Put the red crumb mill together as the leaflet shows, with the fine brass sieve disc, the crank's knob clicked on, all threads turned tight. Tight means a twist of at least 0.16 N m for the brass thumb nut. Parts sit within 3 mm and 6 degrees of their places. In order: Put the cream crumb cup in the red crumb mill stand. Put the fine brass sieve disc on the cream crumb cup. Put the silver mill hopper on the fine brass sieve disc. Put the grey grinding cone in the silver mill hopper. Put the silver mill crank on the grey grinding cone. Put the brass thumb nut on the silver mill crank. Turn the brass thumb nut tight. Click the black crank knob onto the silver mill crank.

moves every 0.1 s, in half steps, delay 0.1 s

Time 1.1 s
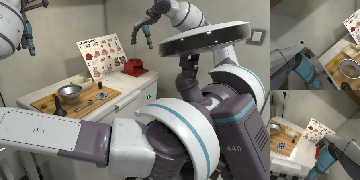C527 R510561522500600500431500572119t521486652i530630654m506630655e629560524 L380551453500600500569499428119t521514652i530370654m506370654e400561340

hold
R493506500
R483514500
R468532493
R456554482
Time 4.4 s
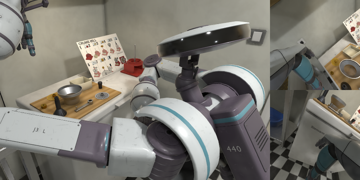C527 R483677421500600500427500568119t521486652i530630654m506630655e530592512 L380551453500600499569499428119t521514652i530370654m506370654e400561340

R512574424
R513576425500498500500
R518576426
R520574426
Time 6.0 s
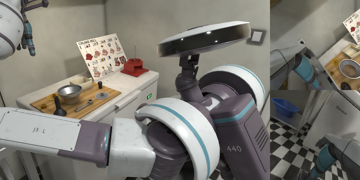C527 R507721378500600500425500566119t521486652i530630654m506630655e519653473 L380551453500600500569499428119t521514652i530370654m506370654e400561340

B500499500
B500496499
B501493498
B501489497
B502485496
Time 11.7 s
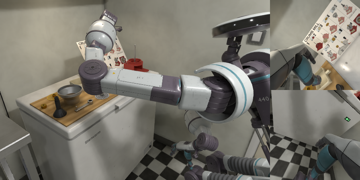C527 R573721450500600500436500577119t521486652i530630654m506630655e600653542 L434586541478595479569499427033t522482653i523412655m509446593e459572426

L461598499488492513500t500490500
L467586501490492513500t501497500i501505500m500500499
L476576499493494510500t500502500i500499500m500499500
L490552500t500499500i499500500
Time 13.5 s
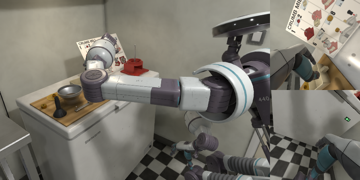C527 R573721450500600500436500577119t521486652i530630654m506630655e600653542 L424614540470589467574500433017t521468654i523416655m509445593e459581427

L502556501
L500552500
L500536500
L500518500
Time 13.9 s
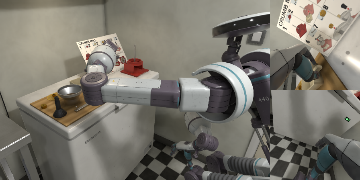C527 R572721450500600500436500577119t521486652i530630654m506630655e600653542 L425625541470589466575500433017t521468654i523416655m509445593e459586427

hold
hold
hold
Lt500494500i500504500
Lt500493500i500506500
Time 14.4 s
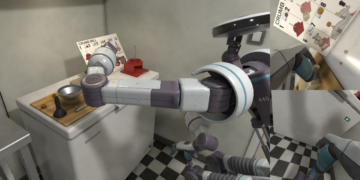C527 R573721450500600500436500577119t521486652i530630654m506630655e600653542 L425627541470589466575500433017t521468654i523416655m509445593e459587427

Lt500493500i501506500
Lt500494500i501506500
Lt500495500i501506500
Lt500494500i500506500
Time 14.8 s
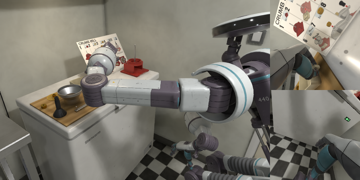C527 R573721450500600500436500577119t521486652i530630654m506630655e600653542 L425627541470589466575500433004t521459654i524424655m509445593e459587427

Lt500494500i501506500
Lt500494498i501506498m500500499
Lt502483494i503517494m500500496
Lt503473488i505527488
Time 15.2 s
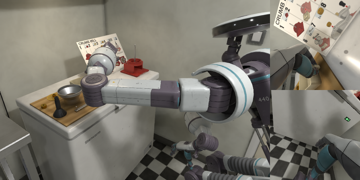C527 R573721450500600500436500577119t521486652i530630654m506630655e600653542 L425627541470589466575500433000t521456654i524426655m509445592e459587427

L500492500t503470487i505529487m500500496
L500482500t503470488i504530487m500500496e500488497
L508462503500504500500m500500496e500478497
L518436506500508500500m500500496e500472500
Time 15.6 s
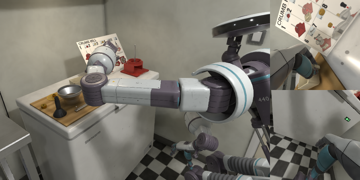C527 R572721450500600500436500577119t521486652i530630654m506630655e600653542 L425624541470589467574500433000t519455653i524428655m509445587e458586427

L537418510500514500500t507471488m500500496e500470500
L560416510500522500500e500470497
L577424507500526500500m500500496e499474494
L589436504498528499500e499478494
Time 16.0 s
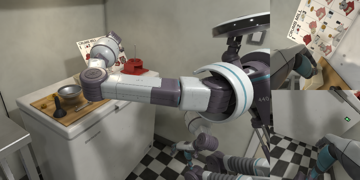C527 R573721450500600500436500577119t521486652i530630654m506630655e600653542 L434608543465589471565501424000t520448651i525435653m509445582e458580426

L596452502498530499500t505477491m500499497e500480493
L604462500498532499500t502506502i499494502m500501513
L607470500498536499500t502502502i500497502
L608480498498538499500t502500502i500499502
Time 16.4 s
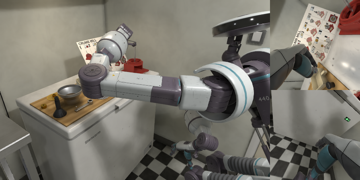C527 R572721450500600500436500577119t521486652i530630654m506630655e600652542 L455597544459589480546501411000t520450652i525433654m509446587e458575425

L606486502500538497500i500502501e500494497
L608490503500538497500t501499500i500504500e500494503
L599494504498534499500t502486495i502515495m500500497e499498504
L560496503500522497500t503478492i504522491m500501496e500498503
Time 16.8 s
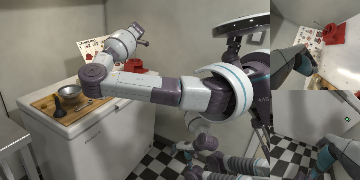C527 R572721450500600500436500577119t521486652i530630654m506630655e600653542 L477594545455589491520500402000t521450653i525434655m509446593e458575424

L522502501500508497500t501485495i502513495m500501496
Lt501494498i501504498m500500496
Lt500498499i499501499m500500496
Li501502499m500500496
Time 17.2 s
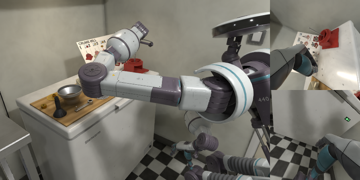C527 R572721450500600500436500577119t521486652i530630654m506630655e600653542 L482594545455589494513500401000t521449653i525434655m509446587e458574425

Lt500498499m500499497
L500496500t500499499i500502500m500499499
L497484500t500507500i499495501m500500503
L484476498500496500500t500516501i498485501m500500507
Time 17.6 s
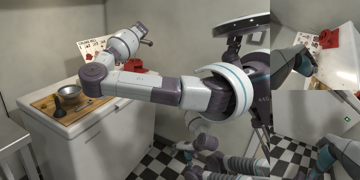C527 R573721450500600500436500577119t521486652i530630654m506630655e600653542 L482594545455589494514500401000t521450653i525433655m509446584e458574425

L455476497500490500500t501519500i498480500m500500508
L425488494500486500500i498487499
L406508492500480500500t500506500i499495499e497504478
L399528492500474500500e497508480
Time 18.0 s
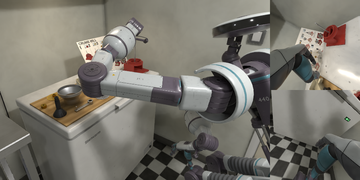C527 R573721450500600500436500577119t521486652i530630654m506630655e600653542 L471590544456589491521500402018t521469653i523415655m509446593e458573423

L398538494500472503500e498512486
L402548494500472503500t500499500e498516489
L406556495500472503500
L415562494500474500500
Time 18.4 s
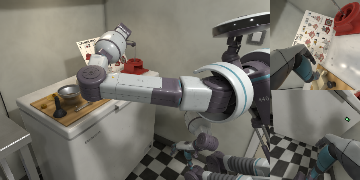C527 R573721450500600500436500577119t521486652i530630654m506630655e600653542 L450599542459589482541500409018t521469653i523415655m509446593e458576420

L429568495500480500500
L450564497500486503500
L474548498
L493530500500498503500
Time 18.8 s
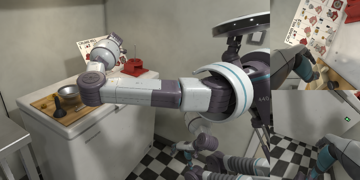C527 R572721450500600500436500577119t521486652i530630654m506630655e600653542 L436612541462589476553499415018t521469653i523415655m509446593e458581419

hold
hold
L500500500
hold
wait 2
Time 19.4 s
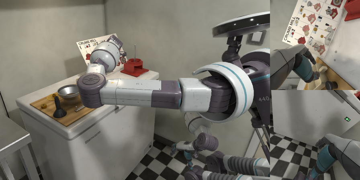C527 R573721450500600500436500577119t521486652i530630654m506630655e600653542 L436615540461589476553500415018t521469653i523415655m509446593e458583419

hold
L498500499
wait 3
L499512502501498498500
L497526500502498497500e499504494
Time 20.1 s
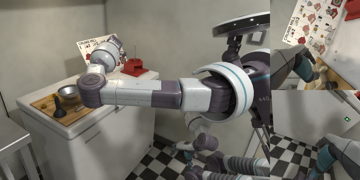C527 R573721450500600500436500577119t521486652i530630654m506630655e600653542 L436615540461589476553500415018t521469653i523415655m509446593e458583419

L498544499e499510492
L498552499501500498500e499516492
L500546500
L500532500
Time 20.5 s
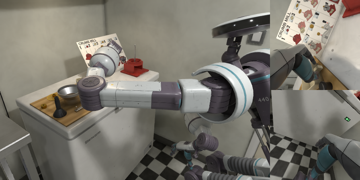C527 R572721450500600500436500577119t521486652i530630654m506630655e600653542 L436624540463590476554500416018t521469653i523415655m509446593e457586418

L503516500
L502506501
hold
L500500500
Lt501499500i500502500
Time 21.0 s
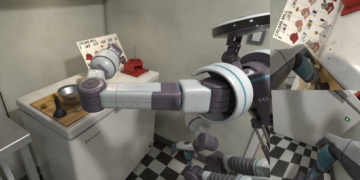C527 R573721450500600500436500577119t521486652i530630654m506630655e600653542 L436627540463590476554500416018t521469653i523415655m509446593e457587417

Lt500496500i500505500
Lt500496500
Lt500496500i500505500
Lt500496500i501505500
Li501505500
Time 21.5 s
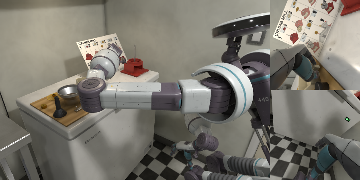C527 R573721450500600500436500577119t521486652i530630654m506630655e600653542 L436627540463590477554500416011t521465653i523420655m509446593e457587417

Lt500496500i501505500
Lt500496500i500505500
Lt500496500i500505500
Lt500496500i500500499
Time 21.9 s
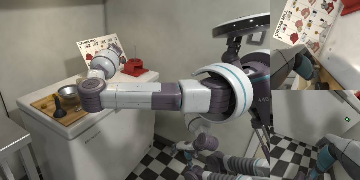C527 R573721450500600500436500577119t521486652i530630654m506630655e600653542 L436627540463590477554500416004t522460653i524426655m509446593e457587417

Lt500496499i501506498
Lt501485495i503517494m500500497
Lt503476490i505528489m500501496
Lt503472489i506530487m500500496
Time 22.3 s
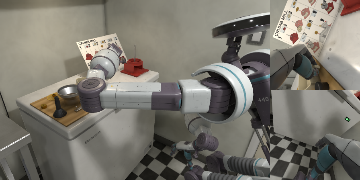C527 R573721450500600500436500577119t521486652i530630654m506630655e600653542 L436627540463590477554500416000t522458653i524428655m509446592e457587417

Lm500500496
Li505528488m500500496
Lm500500496
Lm500500496
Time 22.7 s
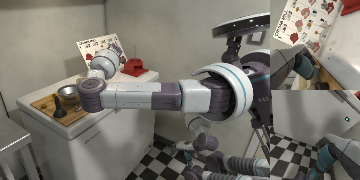C527 R573721450500600500436500577119t521486652i530630654m506630655e600653542 L436627540463590477554500416000t522458653i524430655m509446586e457587417

hold
L500498500m500500496
L500488500
L500472500
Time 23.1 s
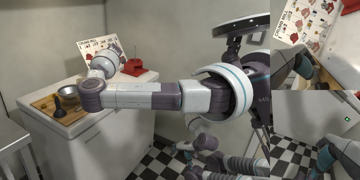C527 R573721450500600500436500577119t521486652i530630654m506630655e600653542 L436627540463590477554500416000t522458653i524430655m509446582e457587417

L500454500m500499498
L500444500
L496442499500502500500e500474503
L498446499499506502500
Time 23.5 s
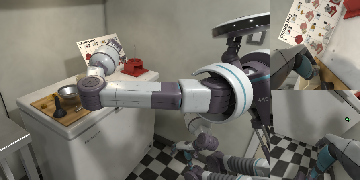C527 R573721450500600500436500577119t521486652i530630654m506630655e600653542 L436619540463590477554500416000t520457653i524430655m509445579e457585418

L529452494499512502500t505472489m500499500
L570458492500516500500
L598464493500522500500
L609474494499526502500e499490492
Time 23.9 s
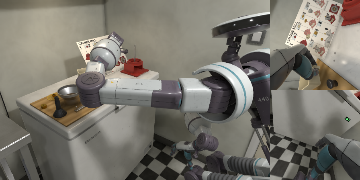C527 R572721450500600500436500577119t521486652i530630654m506630655e600653542 L442608540461590480547501412000t520457653i524430655m509444579e457581416

L612486493497528500500e499488492
L614492495498530499500e500494497
L613492499498534499500e500496503
L613496502498536499500e500500507
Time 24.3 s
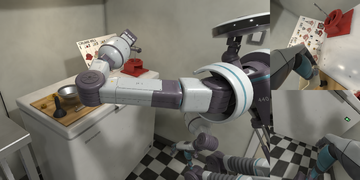C527 R572721450500600500436500577119t521486652i530630654m506630654e600653542 L465604539457589488528501404000t520457653i524430655m509444579e457579415

L614496505498536499500e501496516
L612500506498536499500t506472489e502496521
L613500512498538499500
L611502515500538500500
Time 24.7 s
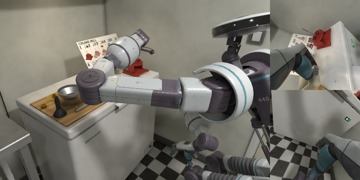C527 R572721450500600500436500577119t521486652i530630654m506630655e600653542 L489603540455589499502500400000t520457653i524430655m509444579e458578418

L610506519501538498500
L608506526500536497500e506502549
L608508533498536499500e509500562
L606510539500534500500e513504570
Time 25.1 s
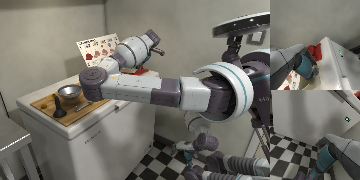C527 R572721450500600500436500577119t521486652i530630654m506630655e600653542 L512604545456589511475500403000t521457653i524430655m509444579e459579427

L602514544500532500500e517508575
L596516552501530498500e522508578
L587522560501528498500e526514582
L577528567500526500500e529516581
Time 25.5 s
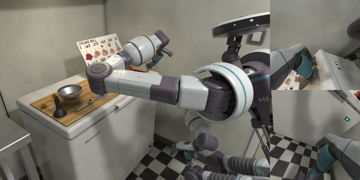C527 R573721450500600500436500577119t521486652i530630654m506630655e600653542 L533607555460589521453500412000t521457653i524430655m509444579e462580443

L550534567500520500500e523522562
L520534560501514498500t507472489i505527488e517524540
L497532540e506522515
L487524520503504500500
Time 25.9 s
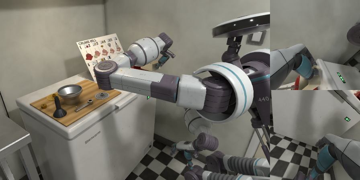C527 R573721450500600500436500577119t521486652i530630654m506630655e600653542 L545613569463589526440499420000t521457653i525430655m509444579e467584457

L490514507
hold
hold
hold
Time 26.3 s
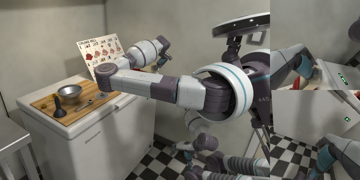C527 R572721450500600500436500577119t521486652i530630654m506630655e600653542 L543617572464589528439500421000t522457653i525430655m509444579e467586457

L498506499503498500500
L500514497506496499500
L501520498508494499500
L501524498511494498500
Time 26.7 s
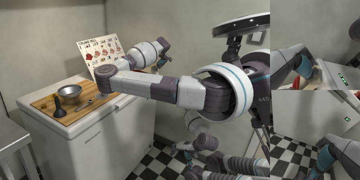C527 R573721450500600500436500577119t521486652i530630654m506630655e600653542 L543619571464589529441502420000t522457653i525430655m509444579e467587457

L501526498511492498500
L498526499508492499500
L491520506507496500500
L482514514506498499500
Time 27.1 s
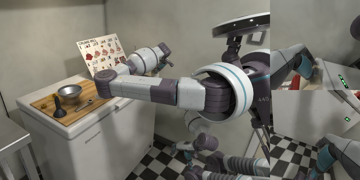C527 R573721450500600500436500577119t521486652i530630654m506630655e600653542 L543624572463587533445508417000t522457653i525430655m509444579e467593455

L477508518503498500500e498500493
L473502520
L474498521t507472489
L474500521
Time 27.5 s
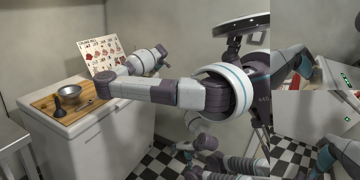C527 R572721450500600500436500577119t521486652i530630654m506630655e600653542 L538625575463586534446510416000t522457653i525430655m509444579e466594453

L478500516
L479500514
L486500512
L487500510
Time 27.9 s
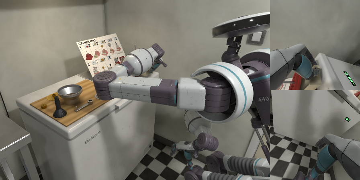C527 R573721450500600500436500577119t521486652i530630654m506630655e600653542 L533626579463587534446510417000t523457653i525430655m509444579e466594453

L490500507
hold
hold
hold
L497502498
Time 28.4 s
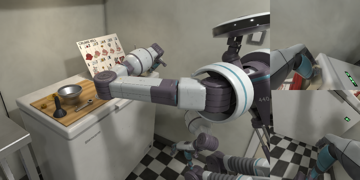C527 R573721450500600500436500577119t521486652i530630654m506630655e600653542 L533625580463587534445510417000t524457653i526429655m509444579e466594453

L503502492
L510500487
L518498483
L521498486
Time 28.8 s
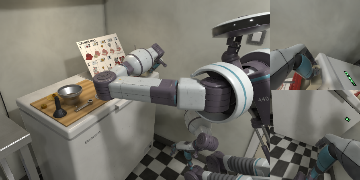C527 R572721450500600500436500577119t521486652i530630654m506630655e600653542 L534626578463586534446510417000t524457653i525429655m509444579e466595453

L517500488499502502500
L508500493498506503500
L501500498498508503500e497488498
L500500500499508502500
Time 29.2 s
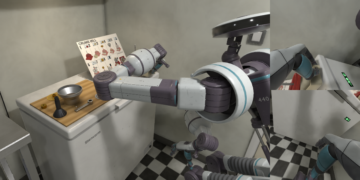C527 R573721450500600500436500577119t521486652i530630654m506630655e600653542 L537625576463586534444509418000t524457653i525429655m509444579e466595453

L500500500499506502500
L500500500499506502500
L500500500498508503500
L498500499498508503500
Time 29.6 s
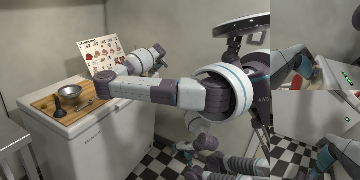C527 R573721450500600500436500577119t521486652i530630654m506630654e600653542 L537625576463586535440507421000t524457653i525429655m509444579e466593452

L498500499
hold
L500500500500502500500
hold
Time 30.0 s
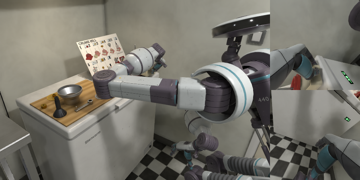C527 R572721450500600500436500577119t521486652i530630654m506630655e600653542 L537626576464586536437505423000t524457653i525429655m509444579e466593452

hold
L498498503
L494496505502498501500
L490496507
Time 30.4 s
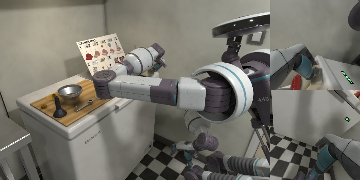C527 R573721450500600500436500577119t521486652i530630654m506630655e600653542 L537626576464586536436505423000t524457653i525429655m509444579e466593452

L487498510
L486500512
L486500512
L487500510
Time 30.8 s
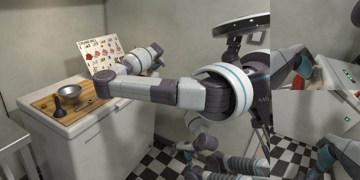C527 R573721450500600500436500577119t521486652i530630654m506630655e600653542 L534625578463586536437506423000t524457653i525429655m509444579e466593452

L490500507
hold
L497498500
hold
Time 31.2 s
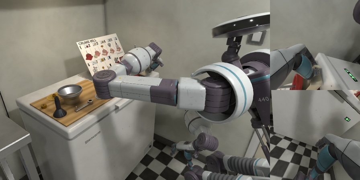C527 R573721450500600500436500577119t521486652i530630654m506630655e600653542 L532625580463586536437506423000t524457653i525429655m509444579e466593452

hold
L491502508
L481504516e500494500
L469502525
L461500529
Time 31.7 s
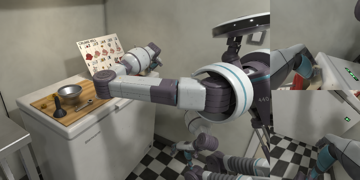C527 R573721450500600500436500577119t521486652i530630654m506630655e600653542 L530626581463586536437505423000t524457653i525429655m509444579e466592452

L459500532
L459500532
L464500528500502500500
L474500521
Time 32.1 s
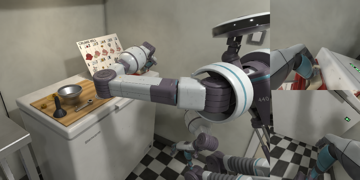C527 R573721450500600500436500577119t521486652i530630654m506630655e600653542 L521626588464586536437506423000t524457653i525429655m509444579e466592453

L482500514500500500500
L487500510t504472489
hold
L496500502
